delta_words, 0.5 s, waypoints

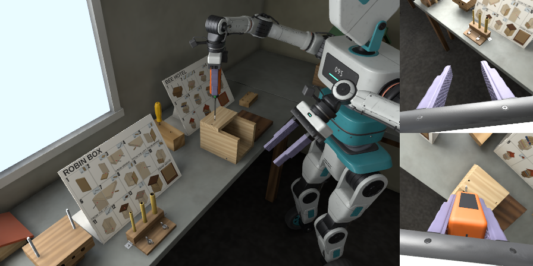R 55 645 1136, 1 100 0, 13 0 99, 42. L 212 629 718, -68 71 -16, -23 0 97, 59. Base. Camera 985, -1 61 79, 100 1 0

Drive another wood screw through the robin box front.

R left 6 down 8 away 5 tipaway 0 close 10 L right 1 near 1 B500500500
